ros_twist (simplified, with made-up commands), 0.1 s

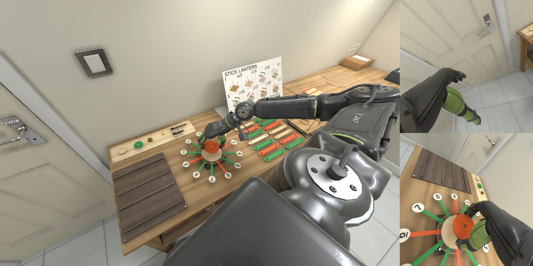R 343 -353 78, 1 2 -100, 68 73 2, 64, tips 15 8 124, 24 87 125, 6 87 125, -10 42 57, -21 41 53. L 324 493 344, 0 0 -100, -100 0 0, 96, tips 15 12 123, 21 -106 124, 4 -106 125, -13 -107 122, -28 -104 102. Base. Head -41 48. Camera 80 -52 604, 50 -44 -74, -66 -75 0

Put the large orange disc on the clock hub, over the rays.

right_twist: {linear: {x: -0.005, y: -0.006, z: -0.003}, angular: {x: 0.00, y: 0.00, z: 0.00}}
right_gripper: {position: 0.049}
right_thumb: {thumb_x: 0.000, thumb_y: 0.000, thumb_z: 0.000}
right_index: {index_x: 0.000, index_y: 0.000, index_z: 0.000}
right_middle: {middle_x: 0.000, middle_y: 0.000, middle_z: 0.000}
right_ring: {ring_x: 0.000, ring_y: 0.000, ring_z: 0.000}
right_little: {little_x: 0.000, little_y: 0.000, little_z: 0.000}
left_twist: {linear: {x: 0.000, y: 0.000, z: 0.000}, angular: {x: 0.00, y: 0.00, z: 0.00}}
left_gripper: {position: 0.096}
left_thumb: {thumb_x: 0.000, thumb_y: 0.000, thumb_z: 0.000}
left_index: {index_x: 0.000, index_y: 0.000, index_z: 0.000}
left_middle: {middle_x: 0.000, middle_y: 0.000, middle_z: 0.000}
left_ring: {ring_x: 0.000, ring_y: 0.000, ring_z: 0.000}
left_little: {little_x: 0.000, little_y: 0.000, little_z: 0.000}
cmd_vel: {linear: {x: 0.000, y: 0.000}, angular: {z: 0.00}}
head: {pan: 0.00, tilt: 0.00}
